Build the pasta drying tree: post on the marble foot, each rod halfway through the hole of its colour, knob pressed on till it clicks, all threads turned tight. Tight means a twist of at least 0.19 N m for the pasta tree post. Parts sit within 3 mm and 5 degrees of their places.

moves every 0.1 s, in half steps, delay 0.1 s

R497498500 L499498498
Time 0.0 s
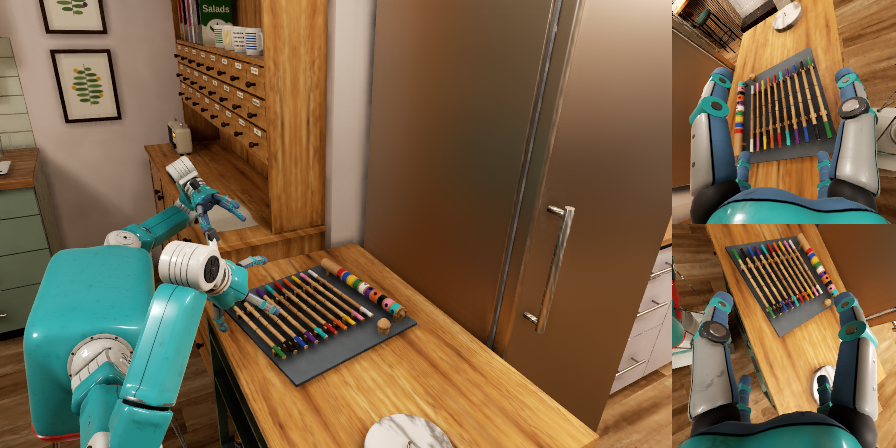C524 R458620436520568571586522454126t500427623i572500623m500572623r428500623e428639356 L423632548566555448447485417126t500573623i573500623m500427623r427500623e375655624

R497494500 L497494500
R497488500e500492500 L497488500e496490501
R497480500e502484499 L497480500e491480502
R499472498e500476500 L497472500e488472501
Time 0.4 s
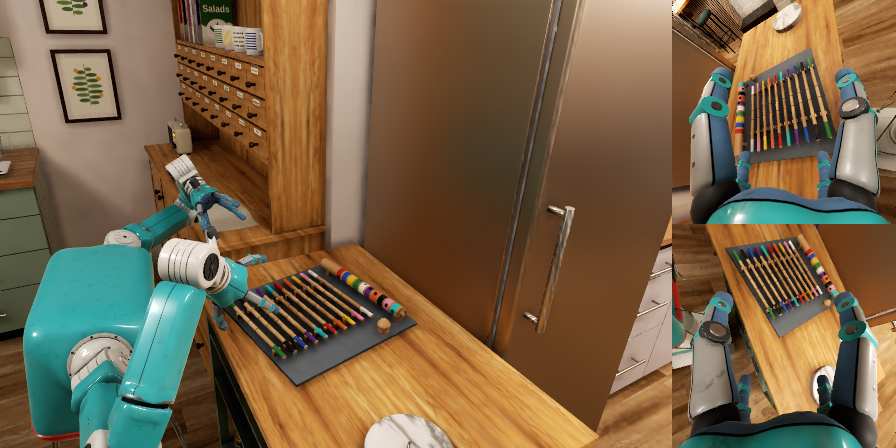C524 R457618436520568571586522454126t500427623i572500623m500572623r428500623e428637356 L423630548566555448447485417126t500573623i573500623m500427623r427500623e374652624

R499464498e497468500 L497464500e490466500
R497456500e490458497 L499458498e492460499
R497448500e485446496 L499448498e492452499
R497448500e485446496 L497450500e492454499
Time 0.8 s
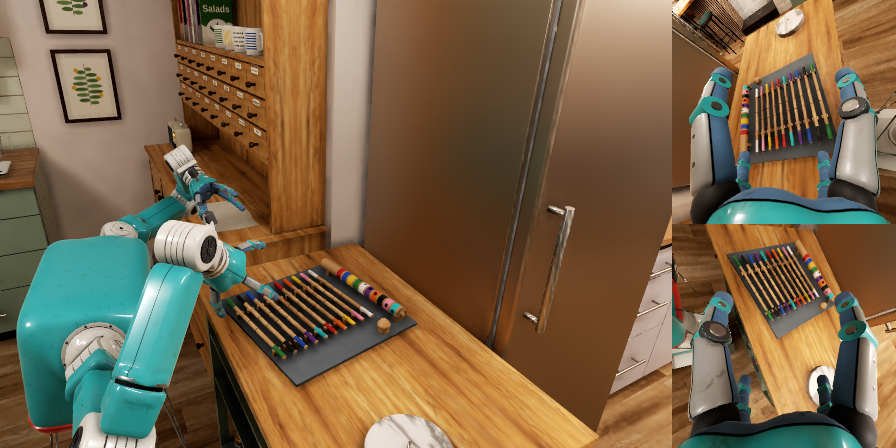C524 R457611436520568571586522454126t500427623i572500623m500572623r428500623e427630355 L423622547566555448447485417126t500573623i573500623m500427623r427500623e373646624

R500452500e488450497 L497454500e492456499
R500458500e492456496 L499458498e492460499
R497454500e492454496 L500454500e493458498
R497454500e493454498 L499454498e492458499
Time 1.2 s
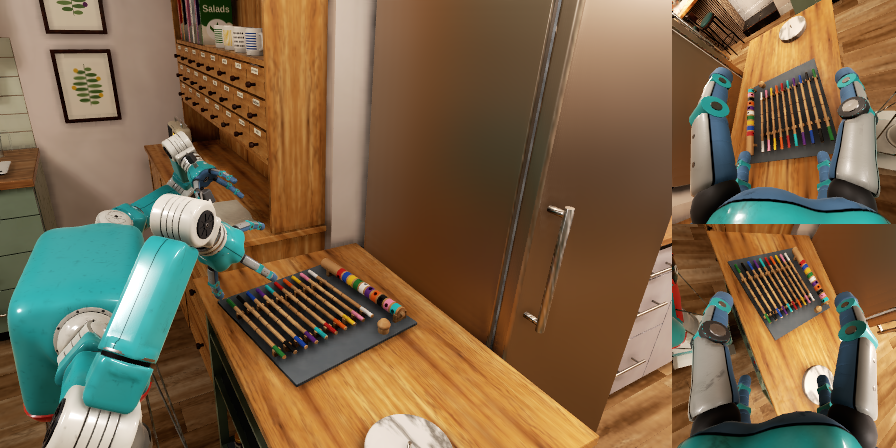C524 R457600436520568571586522454126t500427623i572500623m500572623r428500623e423616355 L423611548566555448447485417126t500573623i573500623m500427623r427500623e371633623

R500454500e493456498 L497454500e492458499
R500458500e496460498 L500458500e493460500
R500456500e493456498 L500458500e494460499
R500458500e497460500 L500458500e494460499
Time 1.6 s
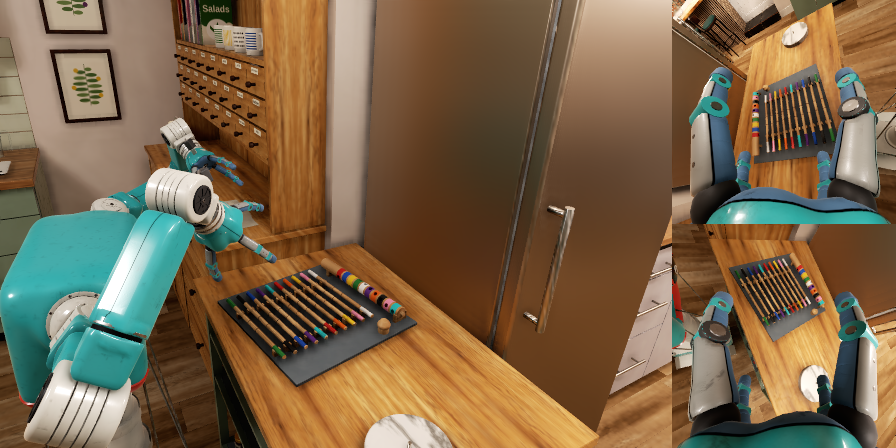C524 R457590436520568571586522454126t500427623i572500623m500572623r428500623e422606354 L423602548566555448447485417126t500573623i573500623m500427623r427500623e369624623

R498462501e500466500 L497462500e494466499
R500464500e499466498 L497464500e494466499
R500456500e499460498 L499458498e496460498
R497454500e503462500 L499456498e494460499
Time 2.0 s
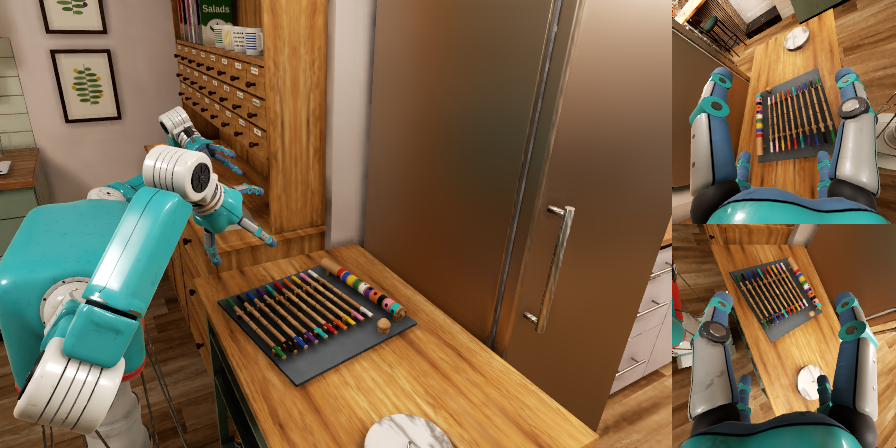C524 R458583436520568570586522454126t500427623i572500623m500572623r428500623e422600354 L423595548566555448447485417126t500573623i573500623m500427623r427500623e368618623

R498458501e506466501 L500458500e494462499
R500462500e506468501 L500462500e496464501
R500462500e506468501 L500462500e496464501
R500458500e506466501 L497458500e497462500
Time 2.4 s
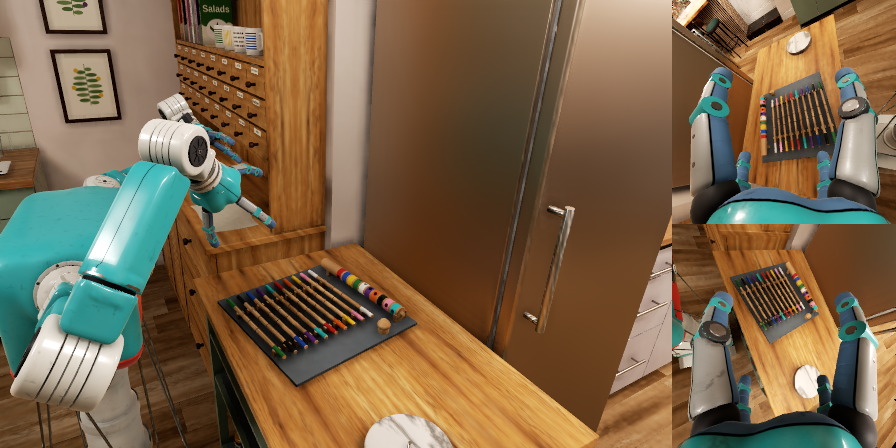C524 R457575436520568571586522454126t500427623i572500623m500572623r428500623e423592355 L423586548566555448447485417126t500573623i573500623m500427623r427500623e367609623

R500458500e506466501 L498458501e496460501
R499458498e506466501 L500458500e496460501
R497456500e507464502 L500456500e497458500
R500456500e507464502 L499456498e497458500
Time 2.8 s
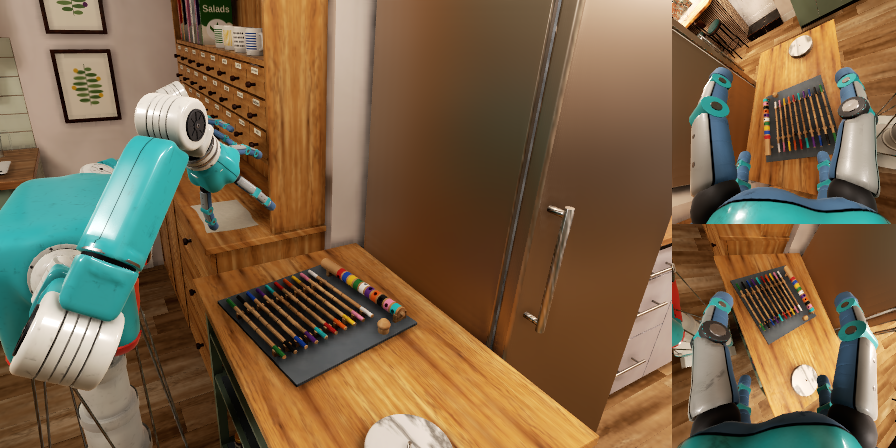C524 R458566436520568571586522454126t500427623i572500623m500572623r428500623e424584355 L423578548566555448447485417126t500573623i573500623m500427623r427500623e367601622

R500460500e506466501 L497460500e496462501
R500458500e506464501 L497458500e496460501
R497452500e507462502 L499454498e497456500
R497454500e507464502 L500456500e497456500
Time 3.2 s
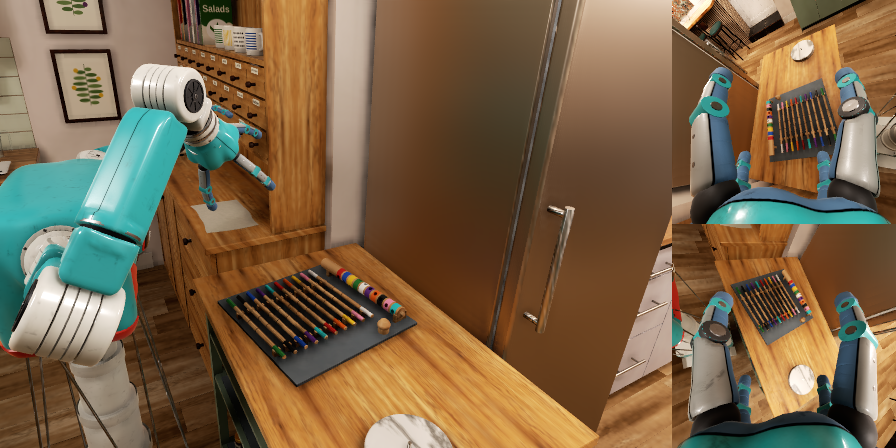C524 R458556436520568570586522454126t500427623i572500623m500572623r428500623e426574356 L423568548566555448447485417126t500573623i573500623m500427623r427500623e366589622

R500458500e507466502 L500458500e496458501
R500464500e506470501 L498462501e496462501
R500470500e504476499 L497470500e494470502
R497478500e506484501 L499480498e494478502
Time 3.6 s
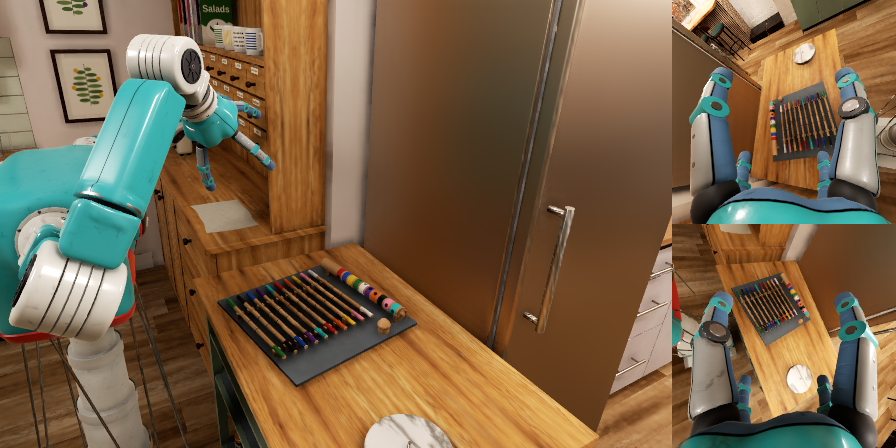C524 R458549436520568571586522454126t500427623i572500623m500572623r428500623e427568356 L423561548566555448447485417126t500573623i573500623m500427623r427500623e365582623

R497488500e506494501 L499488498
Re506502501 L500494500
hold
hold
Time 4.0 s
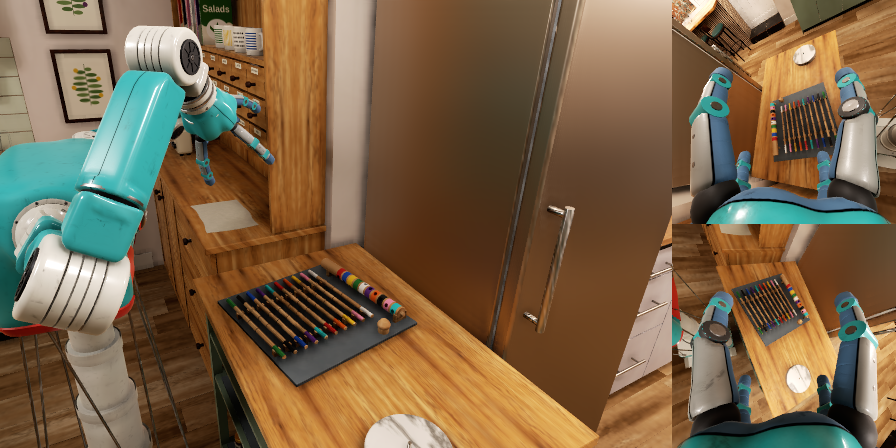C524 R458547436520568570586522454126t500427623i572500623m500572623r428500623e428567356 L424559548566555448447485417126t500573623i573500623m500427623r427500623e364579623

L497496500
hold
B498500504
B491500515
B482500533
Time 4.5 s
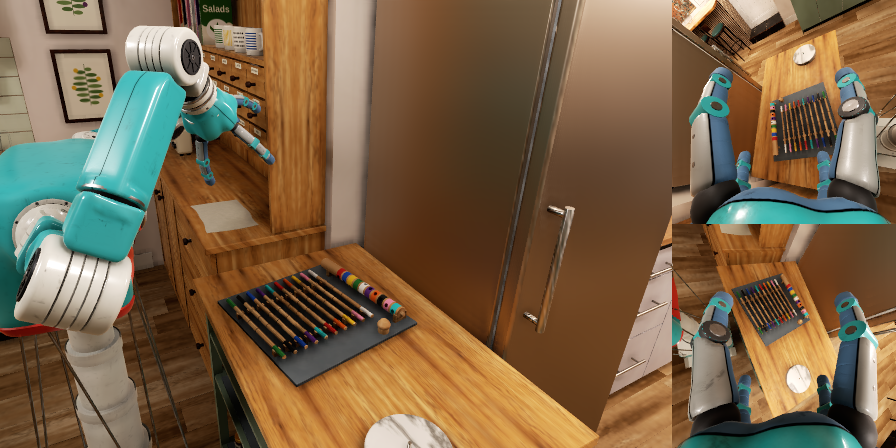C524 R458547437519568571586522455126t500427623i572500623m500572623r428500623e428566356 L423559548566555449447485416126t500573623i573500623m500427623r427500623e364579623

R490494497 L488494497 B473500549
R490494497 B467500561
L494496499 B463502571
R502500503 B462502578
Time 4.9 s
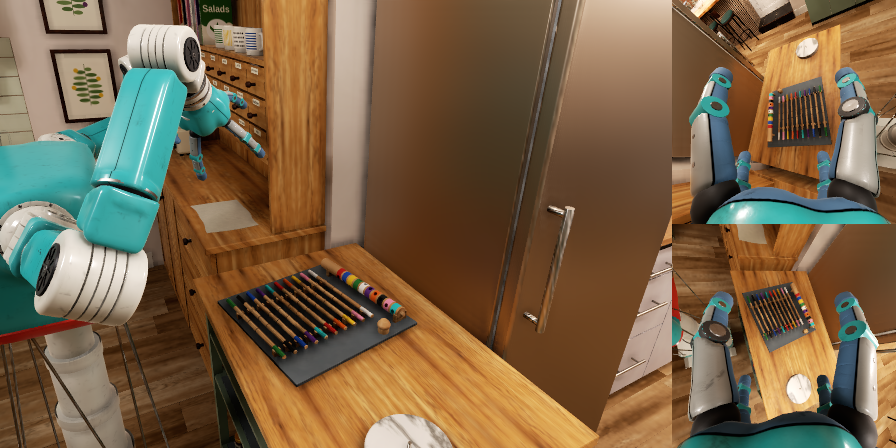C524 R450547444510568573592522467126t500427623i572500623m500572623r428500623e433566361 L399559550573554458460485410126t500573623i573500623m500427623r427500623e330579615

B463502583
B468503580
B474504572
B482505560
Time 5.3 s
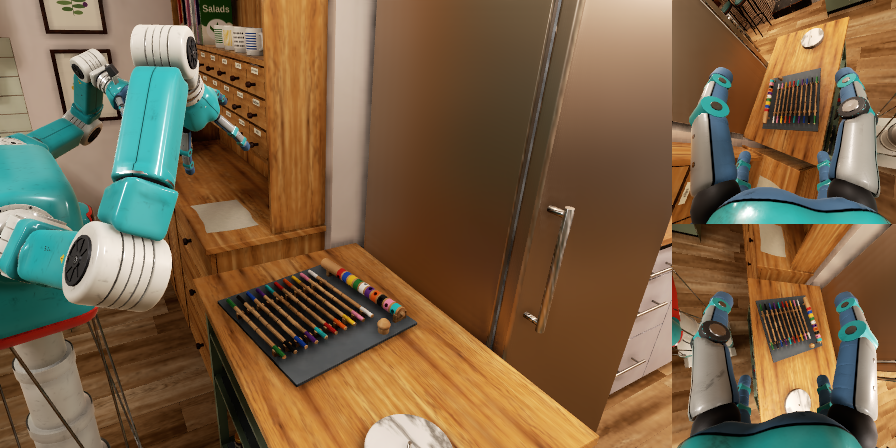C524 R442547454498568573596522482126t500427623i572500623m500572623r428500623e438566369 L375559550579554471475485404126t500573623i573500623m500427623r427500623e297579604

B491505539
B498505528
R504498499 B500506529
L503498500 B500506539
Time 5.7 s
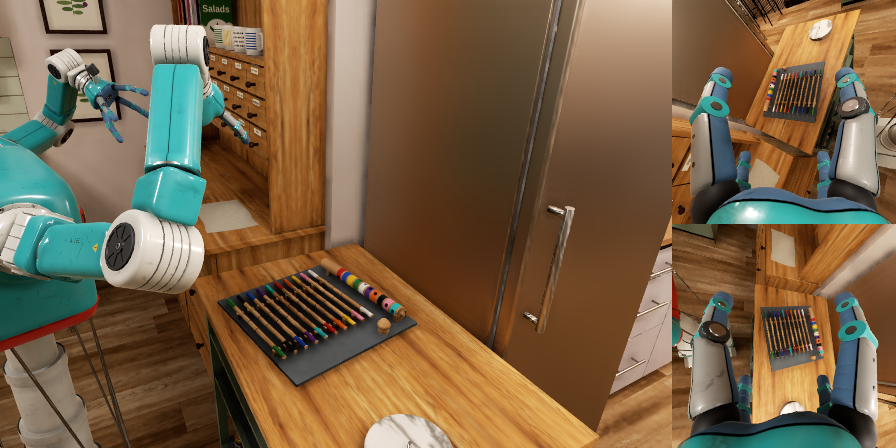C524 R441547462492568573597522490126t500427623i572500623m500572623r428500623e443566376 L367559552581555477482485403126t500573623i573500623m500427623r427500623e285579600

B500507551
L497498500 B501508561
B502510568
L500498503 B502511571
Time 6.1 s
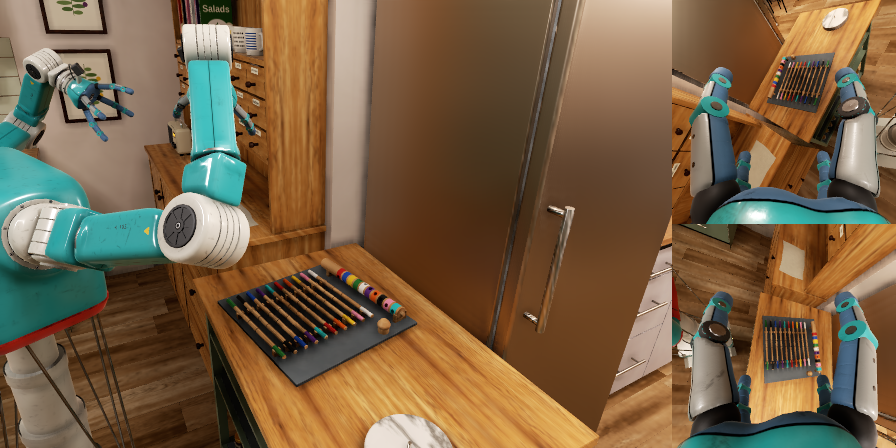C524 R441547478481568571597522505126t500427623i572500623m500572623r428500623e455566392 L354559556583555490497485401126t500573623i573500623m500427623r427500623e268579592

R500498503 B502512568
B502514560
B503516549
R500498500 B503517536
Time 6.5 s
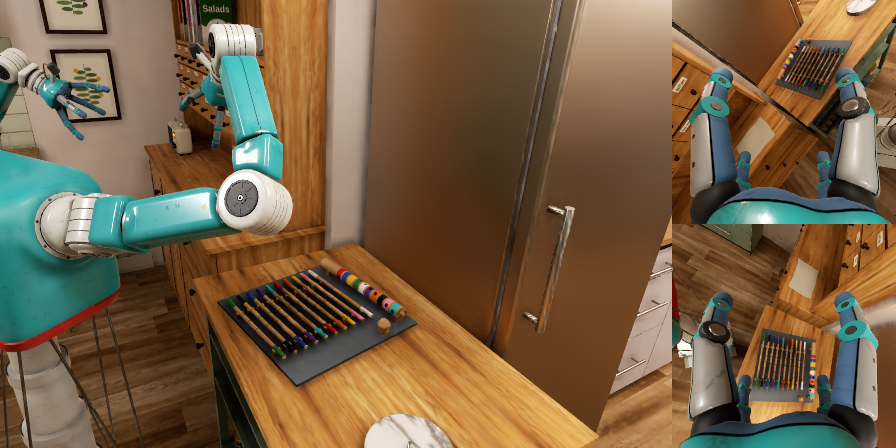C524 R437547502467568565594522525126t500427623i572500623m500572623r428500623e470566424 L335559559584555507518485403126t500573623i573500623m500427623r427500623e241579574

B503518519
R501496494
L501496494
hold
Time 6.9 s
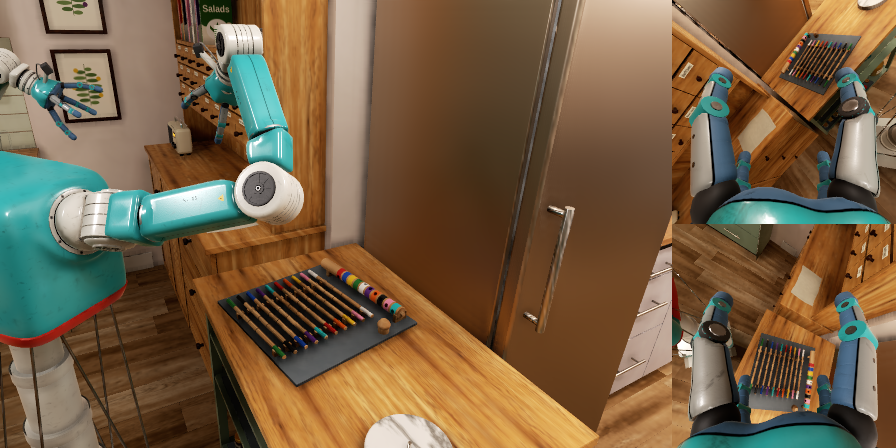C524 R436547506464568564593522529126t500427623i572500623m500572623r428500623e472566429 L333559560583555510522485404126t500573623i573500623m500427623r427500623e238579571

hold
hold
hold
hold
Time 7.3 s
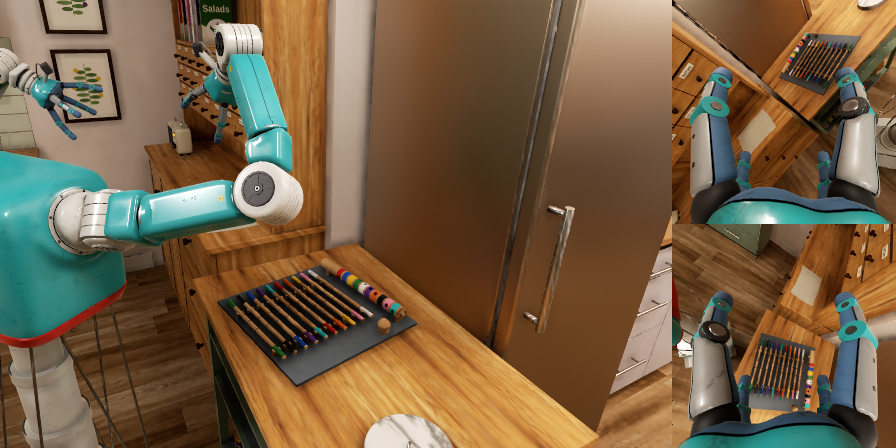C524 R437547506464568564593522528126t500427623i572500623m500572623r428500623e472566429 L333559561583555510522485404126t500573623i573500623m500427623r427500623e238579571

hold
hold
hold
B503500500
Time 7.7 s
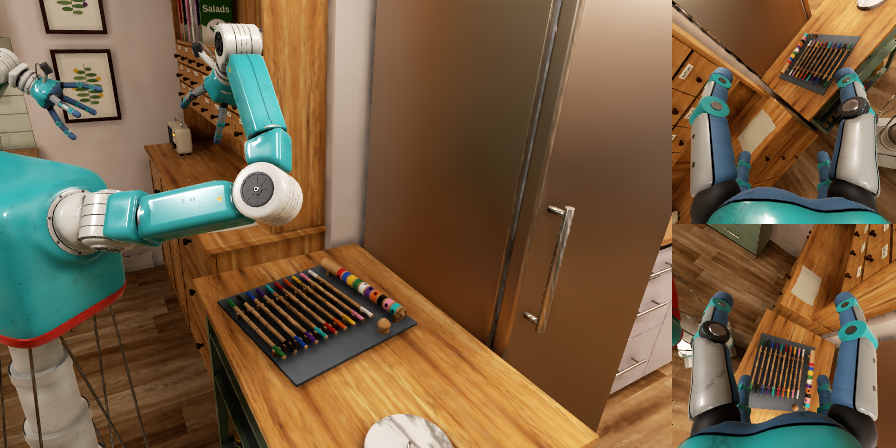C524 R436547506464568564593522528126t500427623i572500623m500572623r428500623e472566428 L333559560583555510521485403126t500573623i573500623m500427623r427500623e238579572

B515500500
B531500501
B543499495
B549497488
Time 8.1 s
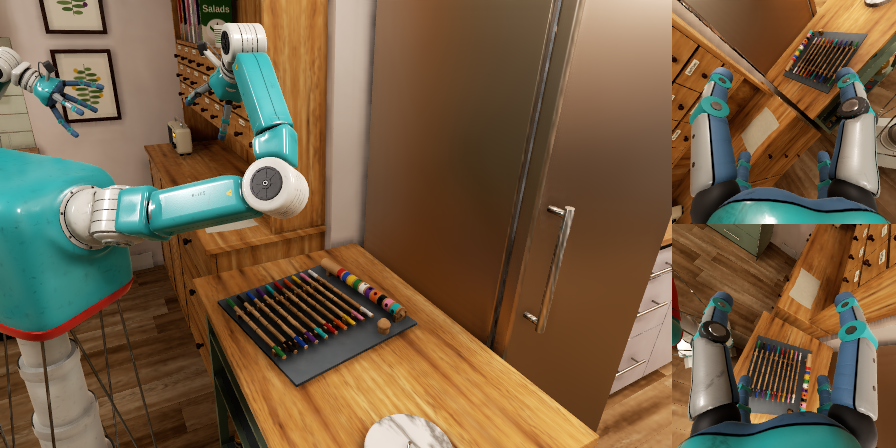C524 R438547515463568564593522530126t500427623i572500623m500572623r428500623e475566438 L333558567583554512524485404126t500573623i573500623m500427623r427500623e238579576

B550497488
B544497491
B531496494
B516496497
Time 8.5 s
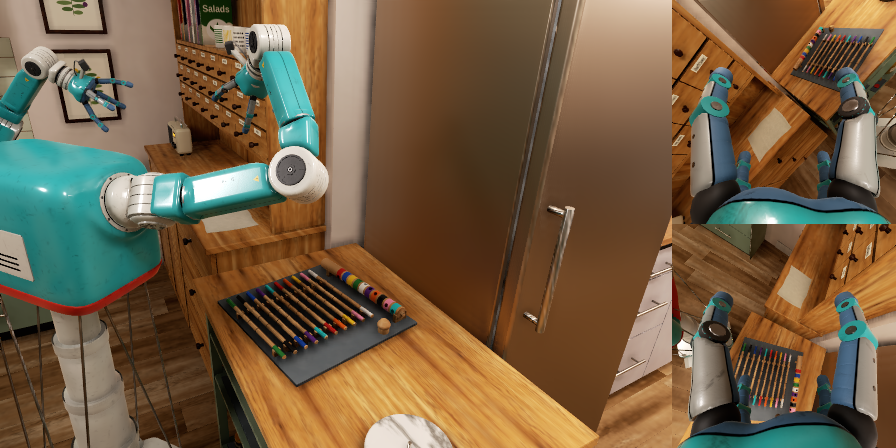C524 R448547534464568564593522528126t500427623i572500623m500572623r428500623e483566455 L345559589583555510521485404126t500573623i573500623m500427623r427500623e249579599

hold
hold
hold
hold
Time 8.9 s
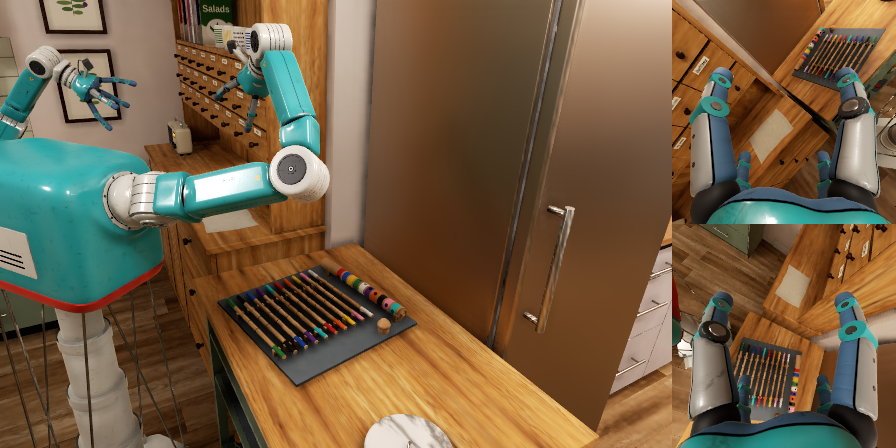C524 R448547533465568564593522528126t500427623i572500623m500572623r428500623e483566456 L345559588583554510521485403126t500573623i573500623m500427623r427500623e250579601

hold
hold
hold
hold
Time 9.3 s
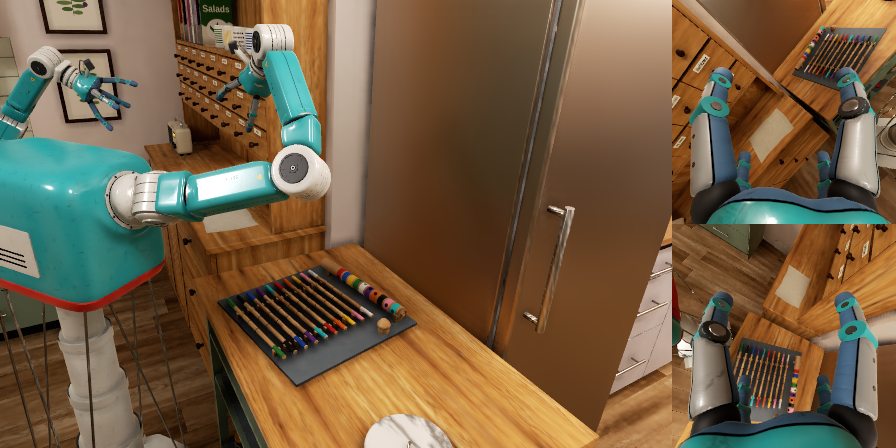C524 R448547534464568564593522528126t500427623i572500623m500572623r428500623e484566457 L345559589583555510521485403126t500573623i573500623m500427623r427500623e250579600

hold
B500500500
R497498500
R492496499501500504500
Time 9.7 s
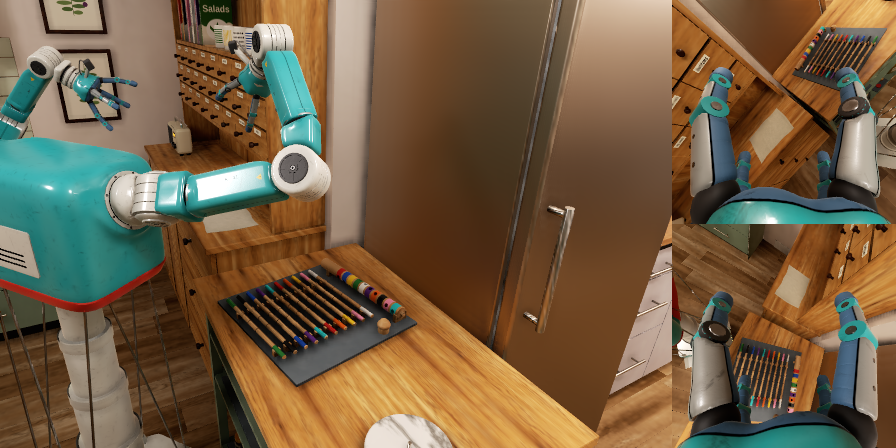C524 R448547535464568564593522528126t500427623i572500623m500572623r428500623e484566457 L345559589583555510521485403126t500573623i573500623m500427623r427500623e250579600

R484494502500498513500
R476492505499498518500e500500500
R469488508498498524500e499496498
R462486509497498530500e499496498
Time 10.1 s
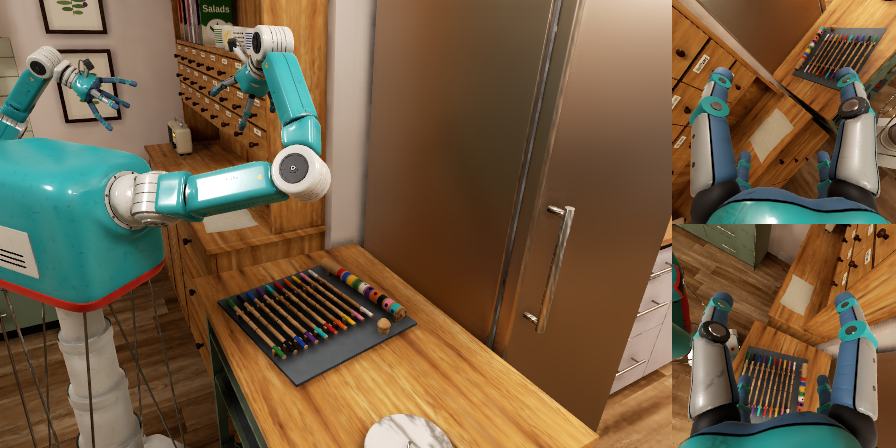C524 R444546536457564563590532529126t500427623i572500623m500572623r428500623e484567458 L345559589583555510521485403126t500573623i573500623m500427623r427500623e250579600

R457482509495496536500e500498503
R453476510493496545500e500498503
R450470513491498552500e501500504
R450464513486500558500e501500504
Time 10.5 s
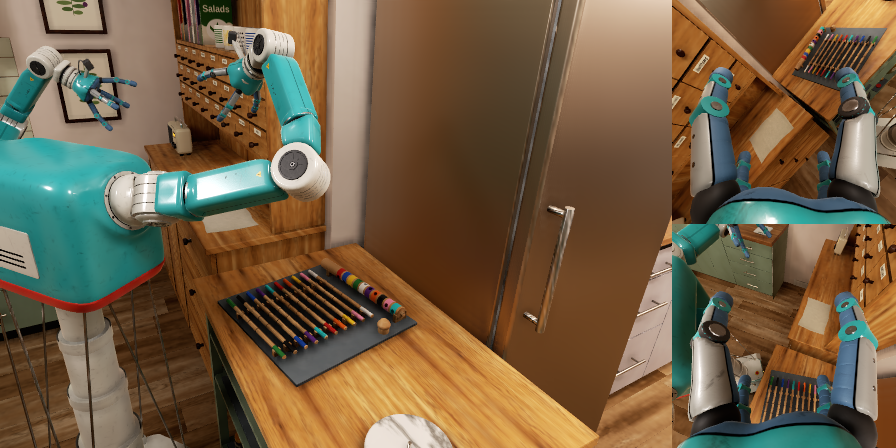C524 R432541538436549559573562528126t500427623i572500623m500572623r428500623e484566458 L345559589583555510521485403126t500573623i573500623m500427623r427500623e250579600

R452458513483500565500e501500504
R458452517478502571500e501502502
R467446519472502576500e500498500
R479440525466504582500e500498503
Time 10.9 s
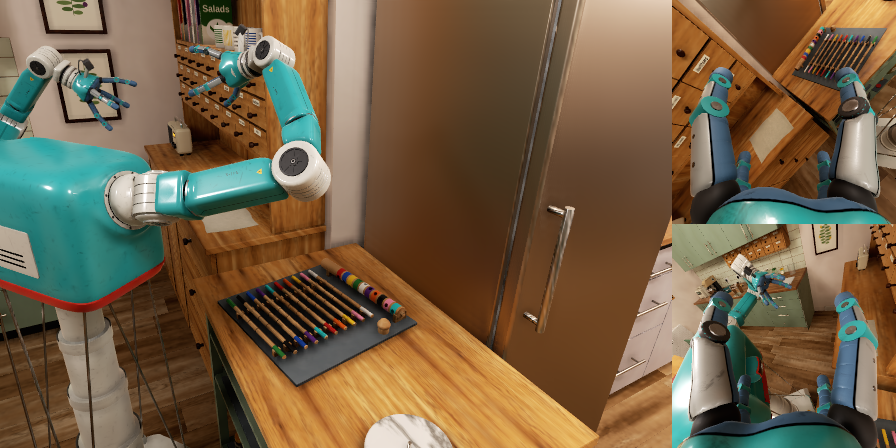C524 R423531542418519554531594514126t500427623i572500623m500572623r428500623e484565459 L345559589583555510521485403126t500573623i573500623m500427623r427500623e250579600

R493438535459506590500e501500504
R511444544455508593500e501500504
R530452557449510595500e501498504
R548464569442512600500e501498504
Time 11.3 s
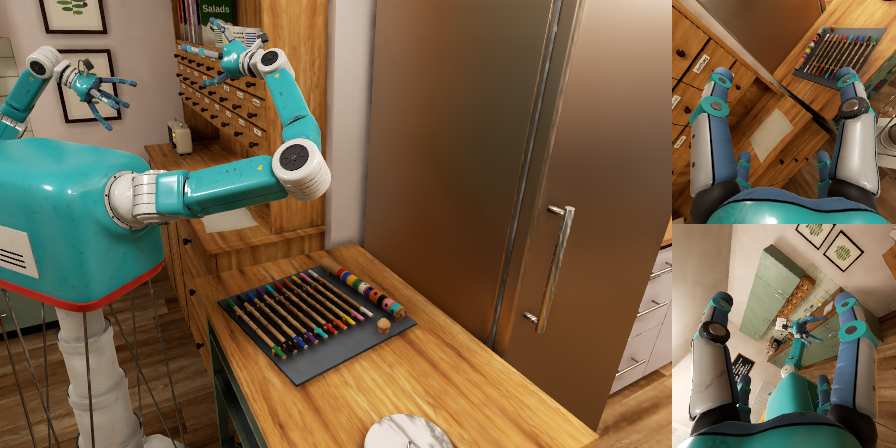C524 R425518552422481560463591481126t500427623i572500623m500572623r428500623e484565460 L345559589583555510521485403126t500573623i573500623m500427623r427500623e250579600

R564484577437516604500e501500504
R581510582433518604500e500500503
R593538585430522607500e500498503
R598572585428526608500e500496503
